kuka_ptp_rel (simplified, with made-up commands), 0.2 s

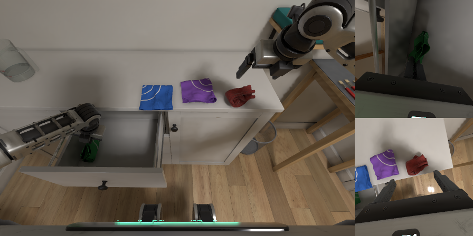R joints 59 53 -49 118 59 -97 52, 476 -242 970, 43 -1 -90, -2 -100 0, 100. L joints 34 49 -63 88 35 -86 39, 403 384 680, 1 44 -90, -2 -90 -44, 4. Torso joints 388. Base. Head 0 54. Camera 113 0 1251, 58 0 -81, 0 -100 0

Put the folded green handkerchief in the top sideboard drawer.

R: PTP_REL {A1 0.00, A2 0.02, A3 0.01, A4 0.05, A5 0.01, A6 -0.02, A7 0.03}
L: PTP_REL {A1 -0.22, A2 -2.92, A3 -1.45, A4 -2.77, A5 -2.97, A6 -0.29, A7 1.47}
L: GRIP(0.2)
